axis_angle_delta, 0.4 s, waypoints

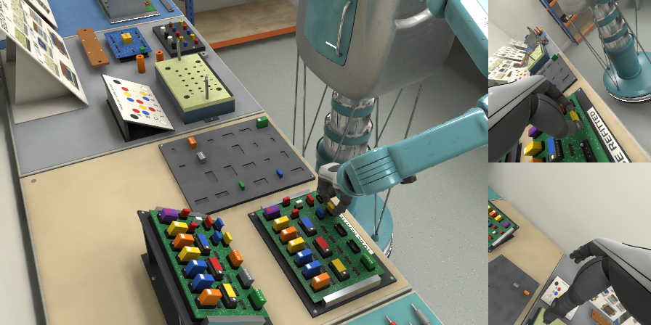R 467 70 393, 0 0 -100, 100 0 0, 96, tips 15 -12 123, 21 106 124, 4 106 125. L 339 392 36, 1 -1 -100, -2 100 -1, 10, tips 15 -28 124, 16 -62 125, 7 -44 63. Base. Camera 806 944 780, -32 -67 -67, -91 42 1

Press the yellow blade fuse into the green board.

right position: 0.0 0.0 0.0
left position: 0.0 0.0 0.0; gripper: 1.5; thumb: 0.0 0.3 0.0; index: 0.0 -0.4 0.0; middle: -0.1 0.0 0.7
base: 0.0 0.0 0.0
